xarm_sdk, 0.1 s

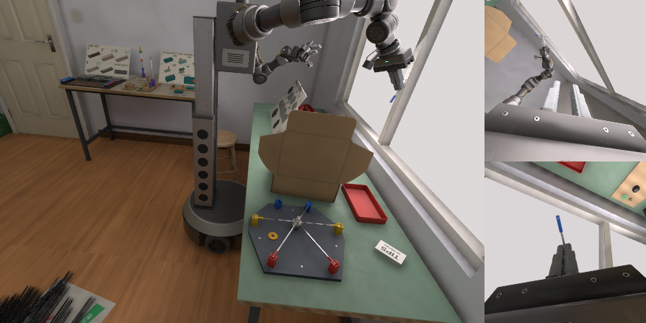R 638 -437 1213, 58 -1 -82, -45 83 -33, 3. L 468 153 1248, 37 -89 27, 50 43 75, 22. Base. Camera 121 -1331 1395, -1 85 -52, 100 5 7
right.set_servo_cartesian([638.3, -437.2, 1213.3, -157.9, 28.3, -140.7])
right.set_gripper_position(22)
left.set_servo_cartesian([468.1, 152.7, 1248.0, 70.2, 37.4, 10.1])
left.set_gripper_position(169)
base.move(0.0, 0.0, 0.0)

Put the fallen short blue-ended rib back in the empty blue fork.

right.set_servo_cartesian([632.2, -498.2, 1200.3, -162.3, 29.6, -153.3])
right.set_gripper_position(3)
left.set_servo_cartesian([468.1, 153.1, 1248.3, 70.1, 37.3, 10.1])
